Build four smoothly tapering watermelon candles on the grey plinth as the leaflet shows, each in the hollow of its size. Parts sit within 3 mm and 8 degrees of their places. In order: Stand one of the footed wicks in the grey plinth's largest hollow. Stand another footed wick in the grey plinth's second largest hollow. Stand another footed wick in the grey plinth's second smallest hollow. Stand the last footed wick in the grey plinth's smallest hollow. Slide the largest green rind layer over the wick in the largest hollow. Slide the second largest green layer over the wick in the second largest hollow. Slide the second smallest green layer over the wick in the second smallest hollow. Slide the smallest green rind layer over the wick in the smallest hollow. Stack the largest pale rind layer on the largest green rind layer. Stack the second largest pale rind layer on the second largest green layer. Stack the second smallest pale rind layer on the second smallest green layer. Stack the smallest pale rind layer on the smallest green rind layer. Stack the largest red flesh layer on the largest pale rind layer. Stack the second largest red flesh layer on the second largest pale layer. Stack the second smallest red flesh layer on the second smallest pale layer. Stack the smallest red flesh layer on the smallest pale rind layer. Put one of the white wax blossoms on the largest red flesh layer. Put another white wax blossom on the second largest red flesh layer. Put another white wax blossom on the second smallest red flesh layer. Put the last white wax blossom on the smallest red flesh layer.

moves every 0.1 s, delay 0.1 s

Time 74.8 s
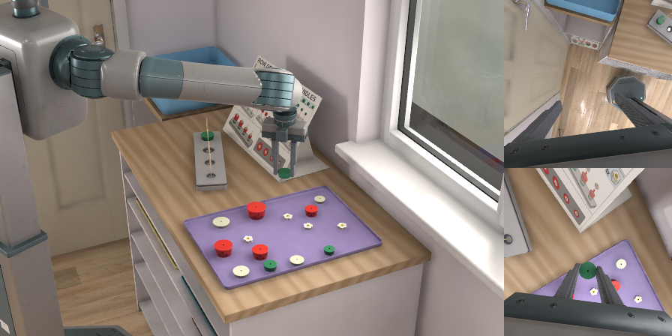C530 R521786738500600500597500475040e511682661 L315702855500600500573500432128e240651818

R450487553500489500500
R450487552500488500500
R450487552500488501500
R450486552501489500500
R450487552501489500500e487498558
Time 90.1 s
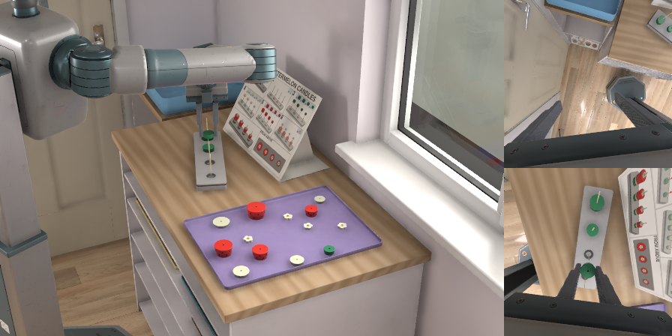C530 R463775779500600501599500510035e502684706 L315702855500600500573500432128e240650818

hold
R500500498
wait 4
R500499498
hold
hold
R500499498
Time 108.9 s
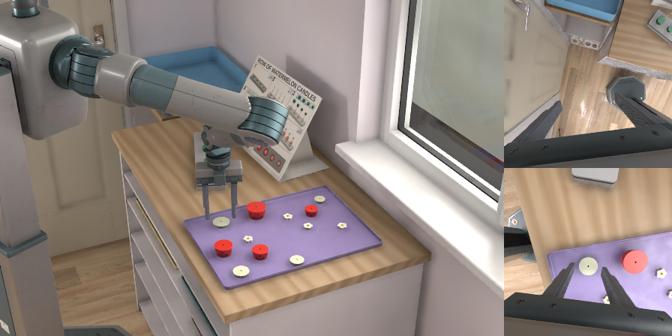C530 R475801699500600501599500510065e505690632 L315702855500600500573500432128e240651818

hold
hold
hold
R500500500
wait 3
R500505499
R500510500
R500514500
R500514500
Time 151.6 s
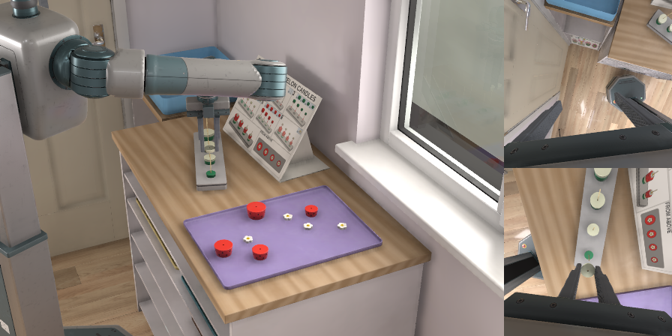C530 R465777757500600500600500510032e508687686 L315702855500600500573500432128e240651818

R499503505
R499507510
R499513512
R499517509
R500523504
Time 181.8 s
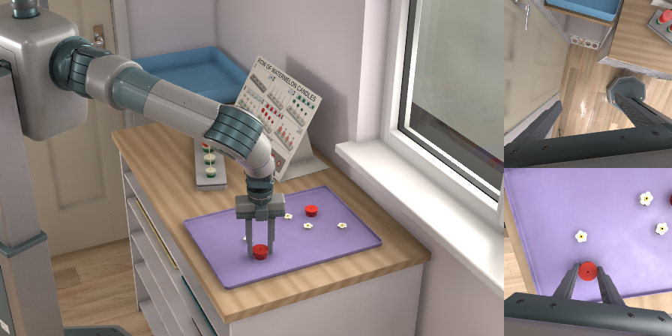C530 R504804661500600500600500510044e490679599 L315702855500600500573500432128e240651818

R493475519
R487473537500499500500e512499515
R482476554500498500500e522502530
R480479563500497500500e528506542
R478483566500496500500e531506550
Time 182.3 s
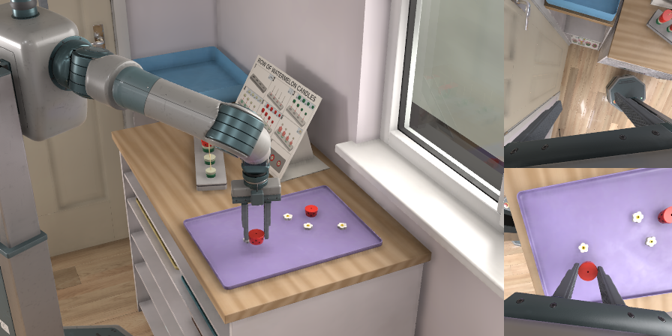C530 R500795670500600501599500511044e492679602 L315702855500600500573500432128e240651818

R478483567500496500500e530508553
R477483567500496500500e529508558
R477483567500496500500e527508562
R477483567501496500500e524506566
R478483567501495500500e521504568
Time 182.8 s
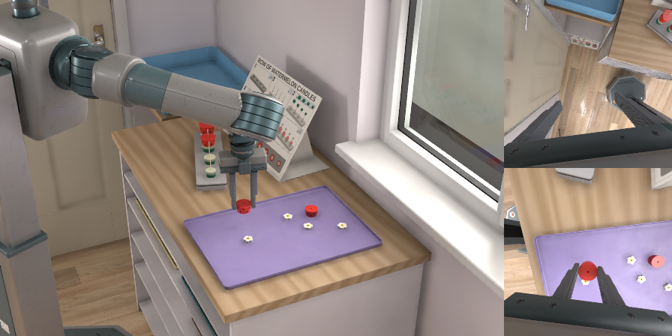C530 R491789698500600500599500516044e504682624 L315702855500600500573500432128e240651818

R478483567501495500500e518502570
R478483567500495500500e515501572
R478484567500496500500e511501573
R478484567500496500500e507499573
R478483567501496500500e502498574
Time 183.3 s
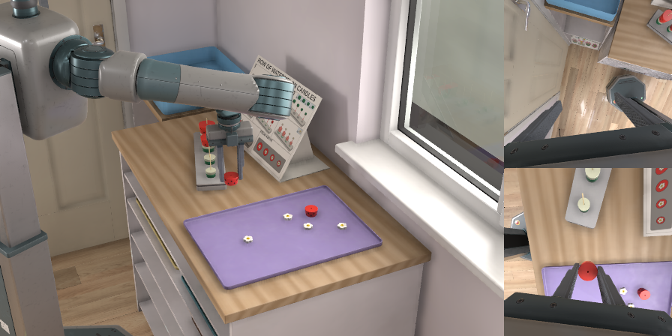C530 R481781729500600500597500523044e511683659 L315702855500600500573500432128e240651818

R478483566501496500500e498497573
R478483566501496500500e495498569
R478483566501496500500e491497569
R478484565e488495567
R479485562501498500500e485495564
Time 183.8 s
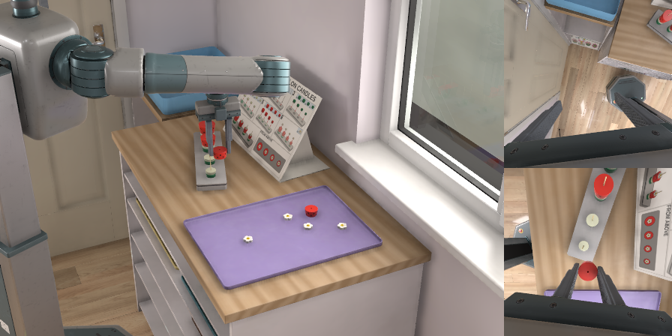C530 R472776754500600500596500528044e510682682 L315702855500600500573500432128e240651818

R483489551e485497553
R487494540e487501540
R492500526
R495504515
R498505506
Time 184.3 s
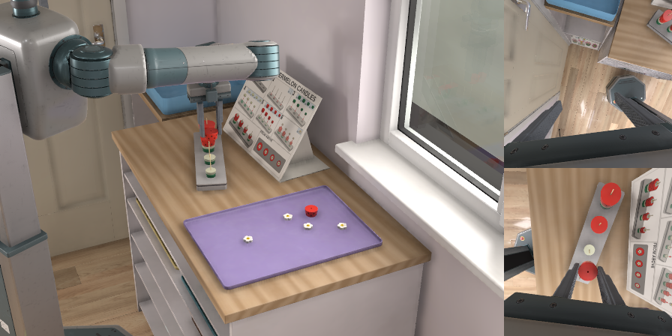C530 R465772775500600500595500530044e504680703 L315702855500600500573500432128e240651818

R499504502
hold
R499501499
hold
R500500498
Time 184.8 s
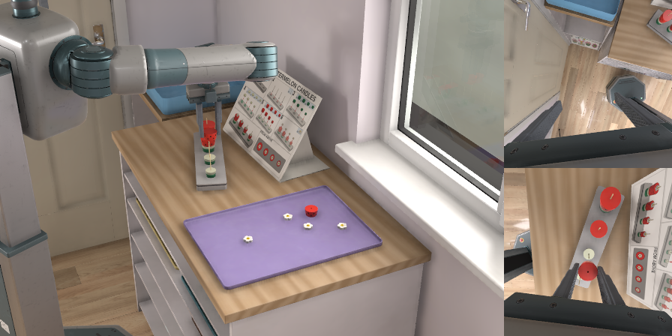C530 R464774777500600501595500530044e503682705 L315702855500600500573500432128e240651818

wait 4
R500499498
hold
hold
R498502504500502500500
R497505510500503500500
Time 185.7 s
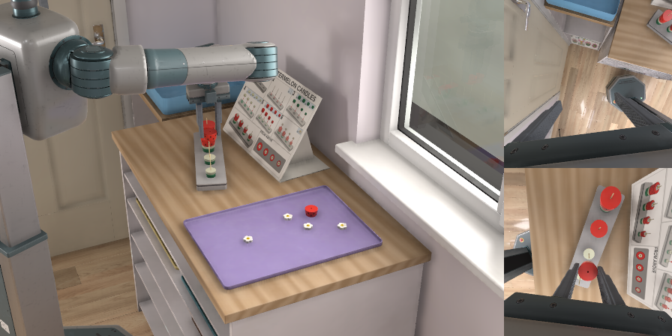C530 R465774777500600501596500530044e503682705 L315702855500600500573500432128e240651818

R495510514500505500500
R496514513500505500500
R497518508
R499522503
R500528500
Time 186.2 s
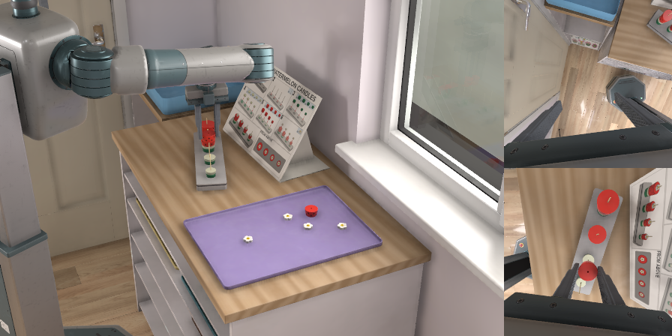C530 R463778782500600500597500524044e501685709 L315702855500600500573500432128e240651818

R500531499
R500530499
R500526499
R500518499
R500512499
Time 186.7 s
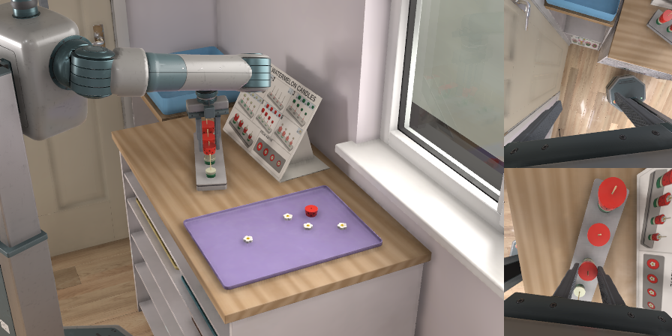C530 R463790782500600500597500524044e499693711 L315702855500600500573500432128e240651818

hold
R500502498
hold
hold
hold
R500500498500500500514
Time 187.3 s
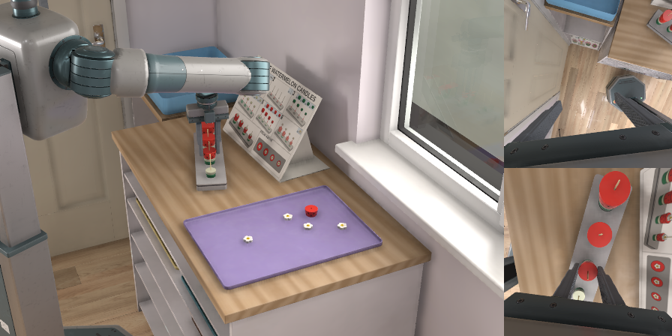C530 R463794782500600501597500524044e498695711 L315702855500600500573500432128e240651818

hold
hold
hold
R500497499
R500490499
R502482497
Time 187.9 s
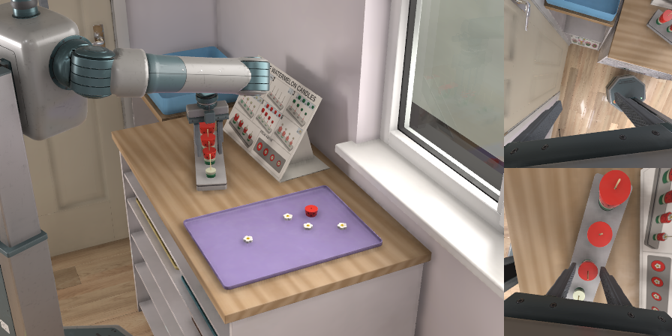C530 R463794782500600501597500524058e498695711 L315702855500600500573500432128e240651818

R514479486
R527481473
R540489461500502500500e519486458
R547497455500502500497
R550502452500503500500
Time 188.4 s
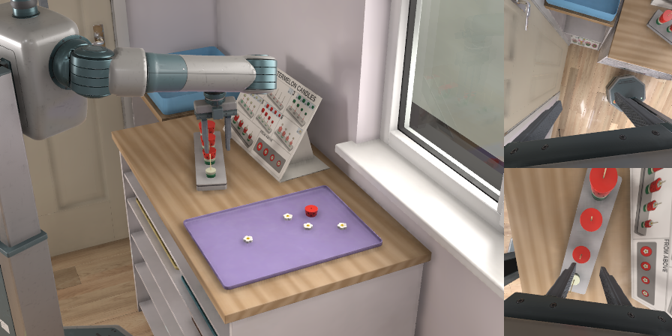C530 R474787772500600501597500523055e505689698 L315702855500600500573500432128e240651818

R551504451500503500500
R551505451500504500500
R551505452500504500500
R551505451500504500500e507494453
R551504451500503500500
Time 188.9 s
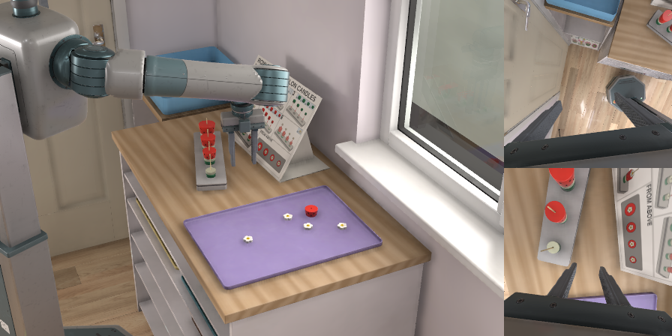C530 R493789755500600501598500518055e509688680 L315702855500600500573500432128e240651818

R551504451500503500500
R551504452500503500500
R550505452500504500500
R551505451499504500500
R551505451499504500500
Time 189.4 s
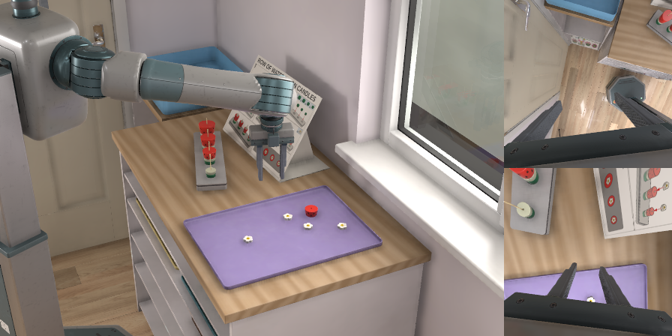C530 R515791736500600501599500514055e511686660 L315702855500600500573500432128e240652818

R550505452500503500500e497497471
R549505454500502499500
R545505457
R537506464500501499500
R527508473
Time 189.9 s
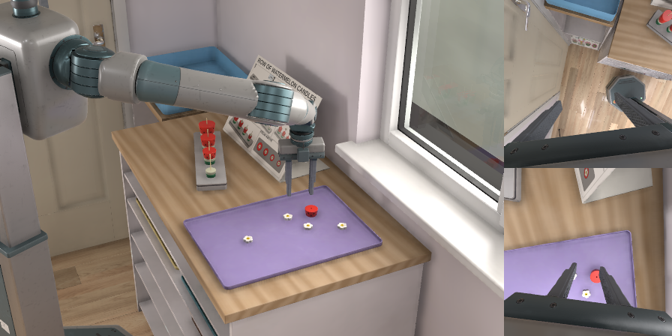C530 R535794717499600500599500510055e510685648 L315702855500600500573500432128e240651818

R517508483
R510508490
R505507495
R502505498
hold
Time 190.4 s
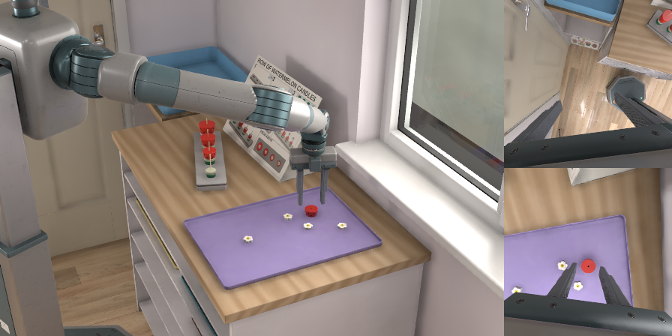C530 R542797712500600500600500510055e509687645 L315702855500600500573500432128e240651818

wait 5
R499499500
hold
hold
R499506500
R500512500
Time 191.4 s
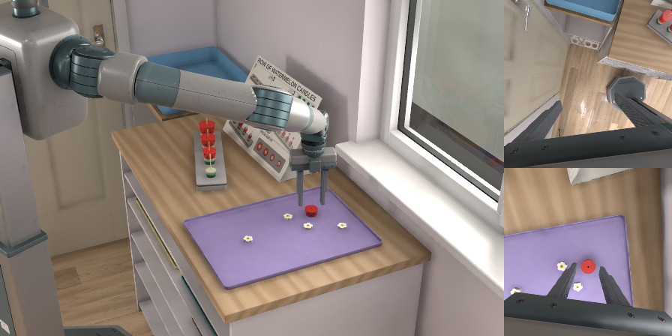C530 R542798712500600501600500510055e509688645 L315702855500600500573500432128e240651818

R500517499
R500518499
R500514499
R499510499
hold
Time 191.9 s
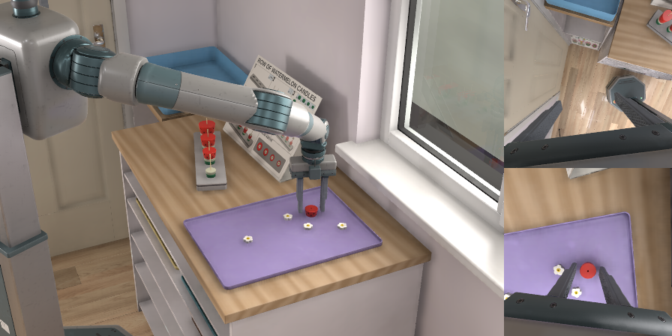C530 R542805712500600500600500510055e509691648 L315702855500600500573500432128e240651818

hold
hold
R500499500500500500477
hold
hold
hold
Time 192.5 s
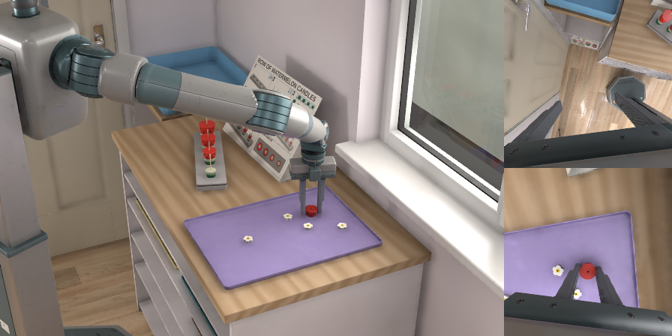C530 R542805712500600500600500510037e509692648 L315702855500600500573500432128e240651818

R499498499
R498490499
R495480501
R481472510500499500500
R465470520500497500500e503483500
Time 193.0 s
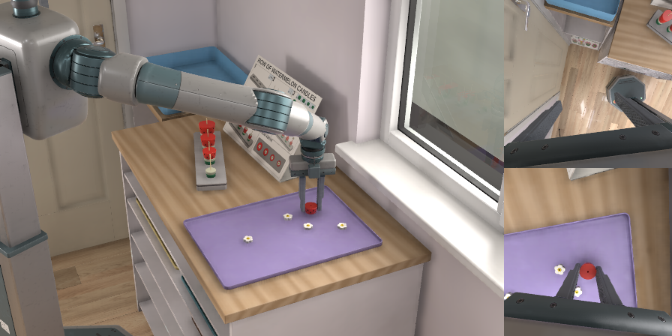C530 R541801713500600501600500510037e509689646 L315702855500600500573500432128e240651818

R451471529500495500500
R444474534500493501500
R440476535500492501500
R439477536500491501500
R439477536500491501500
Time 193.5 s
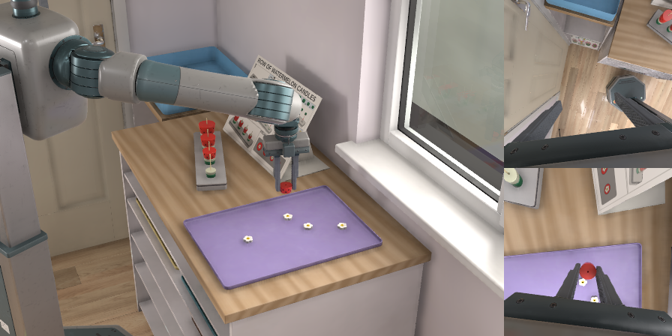C530 R518790726500600501598500519037e510684650 L315702855500600500573500432128e240651818

R439477536500491501500e504494532
R439477536500491501500e504493537
R439478536500491500500e503493541 Le501497500
R440478536500491500500
R439478535500491500500
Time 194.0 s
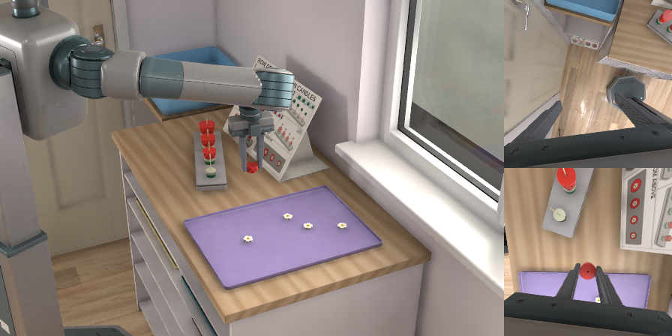C530 R496782740500600501595499531037e511682660 L315702855500600500573500432128e240651818

R441478535500493501500
R443479533500495501500
R452483528e495496546
R461490522
R474497514
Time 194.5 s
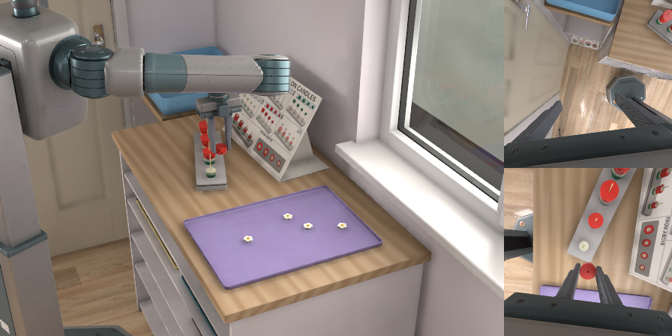C530 R471773754500600500592500538037e510680683 L315702855500600500573500432128e240650818

R484503508
R492505503
R497505500
R499503499
hold
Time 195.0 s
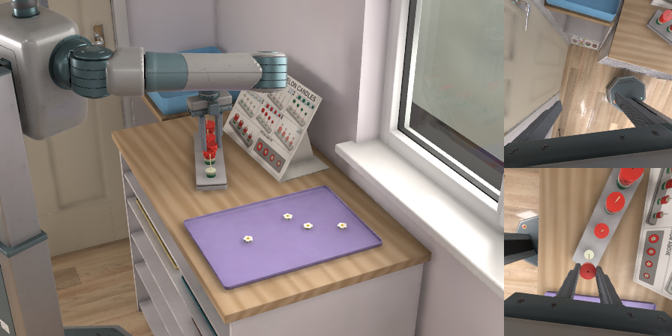C530 R467775757500600500592500538037e509682687 L315702855500600500573500432128e240650818

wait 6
R501499498
hold
hold
R498501502500493500500
R497503506500487500500
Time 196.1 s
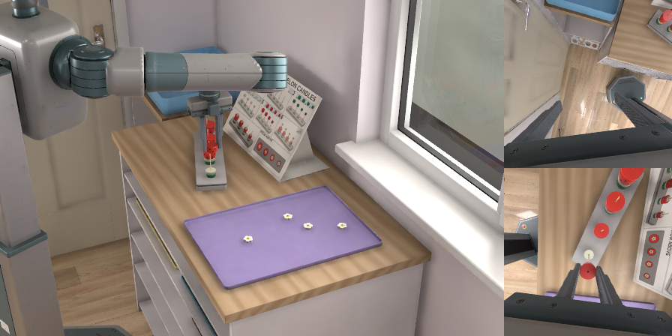C530 R467775757500600500592500538037e509682687 L315702855500600500573500432128e240650818

R495505509500481499500
R495506509500479499500
R496509507501479500500
R498512504501481500500
R499518501501487500500
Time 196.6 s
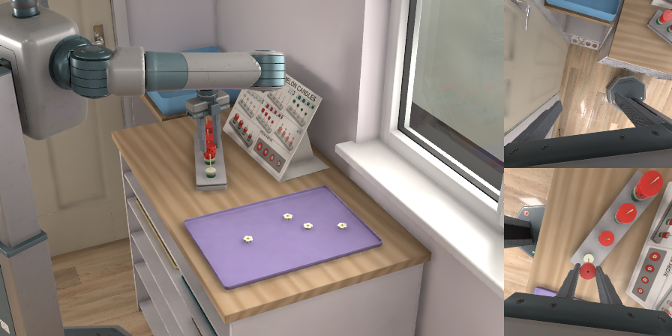C530 R465778760500600500579500561037e507683691 L315702855500600500573500432128e240650818

R499522500
R500528499500498500500e496515507
R500531499e496516506
R500530499
R500525499
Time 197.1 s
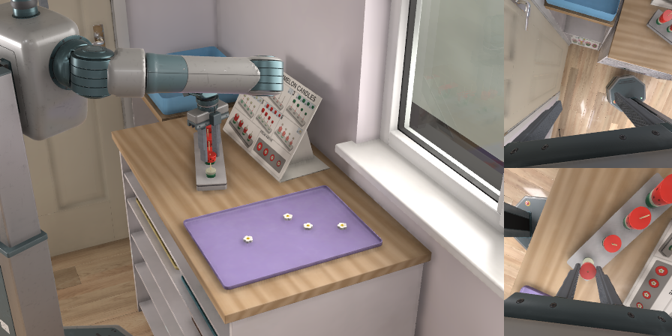C530 R465788761500600500573500568037e506689693 L315702855500600500573500432128e240651818

R500518499
R500511498
R500506498
hold
hold
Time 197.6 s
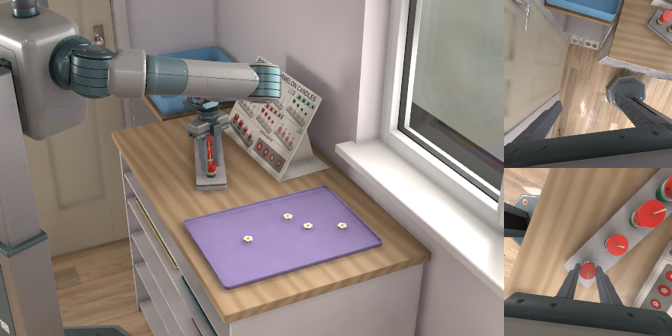C530 R465795761500600500573500568037e505693694 L315702855500600500573500432128e240650818

R500500499500500500513
hold
hold
hold
R500497499
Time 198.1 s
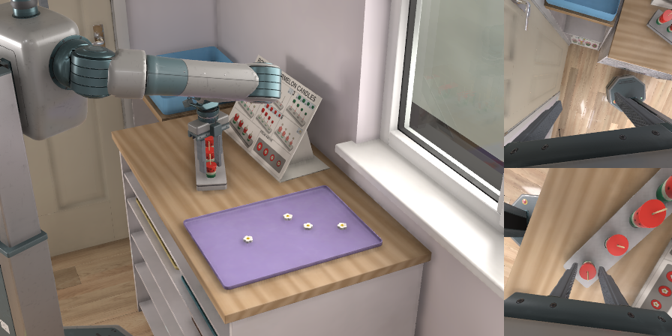C530 R465795761500600500573500568050e505693694 L315702855500600500573500432128e240651818

R500490499
R502483497
R513480486500503500500
R525483474500506500497
R534491465500512500500
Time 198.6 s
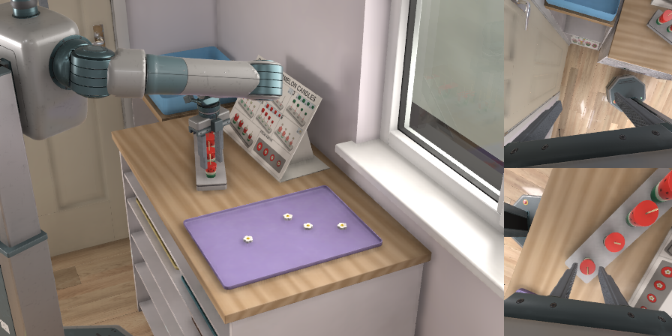C530 R468790758500600500575500566047e507689689 L315702856500600500573500432128e240651818

R537498463500517500500e509492456
R536503464500521500500
R535505465500523500495
R535505466500524500500
R535505466500524500500
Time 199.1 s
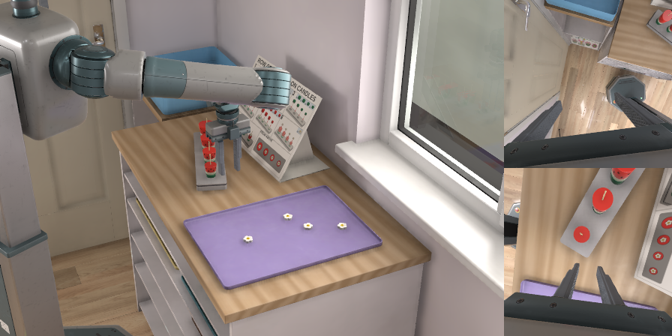C530 R483790744500600501591500542042e510688671 L315702855500600500573500432128e240650818

R535505466500524500500
R535506465500523500500
R535506465500523500500
R535505466500523500500e498496468
R535505466500524500500
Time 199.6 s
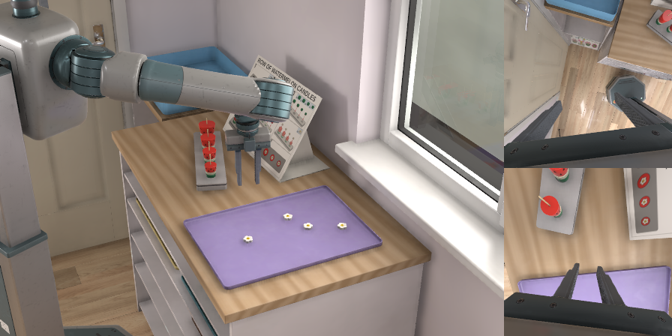C530 R497792732500600500599500513042e510688657 L315702855500600500573500432128e240650818

R535505466500523500500
R535505465500523500500
R536506464500522500500
R538507462500518500500
R538507462500512500500
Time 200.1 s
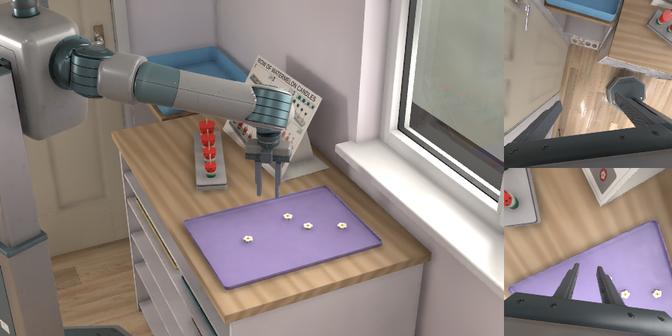C530 R512795718499600500598501480042e509687644 L315702855500600500573500432128e240651818

R533508468
R525509475
R516510484
R509509491500500499500
R504507496e501501504
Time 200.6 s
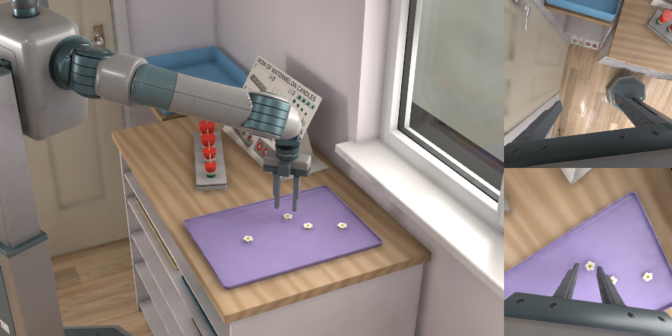C530 R524799707499600500596501473042e507687636 L315702855500600500573500432128e240651818

R501505497
hold
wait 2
R500499500
hold
R500502500
